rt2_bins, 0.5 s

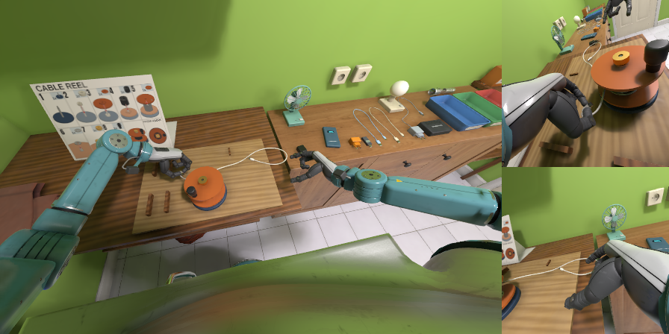R 409 -226 932, 26 78 -57, 95 -31 0, 58, tips 15 -3 124, 15 97 126, 7 43 74. L 493 167 886, -25 -15 -96, -51 86 0, 0, tips 18 -35 106, 19 -55 108, 6 -45 63. Base. Camera 118 -14 1414, 55 -11 -83, -20 -98 0

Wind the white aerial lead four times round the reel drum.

0 128 128 128 128 128 128 101 128 128 128 128 128 128 128 128 128 120 136 93 128 128 128 255 128 128 128 128 128 128 128 128 128 128 128 128
